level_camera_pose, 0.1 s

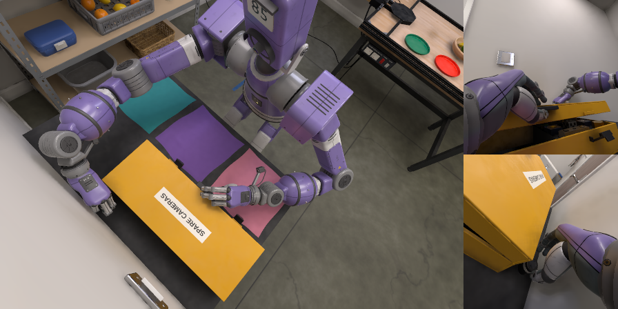R -234 800 173, -10 98 -19, 73 -6 -68, 43, tips 15 18 125, 23 76 125, 6 76 125, -10 40 66. L 77 728 206, -93 36 11, 37 83 42, 15, tips 14 -32 125, 24 -61 126, 6 -62 125, -10 -40 66. Base. Camera 1663, 19 89 41, 98 -21 0
R441700293490598481573494432043t500500500i500500500m500500500r500500500 L519682302407536511537583542015t500500500i500500500m500500500r500500500 B500500500

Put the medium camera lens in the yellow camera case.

R441701293490598481573494432043m500499500 L519682301407536512537582543000t507486496m499506498r500501501
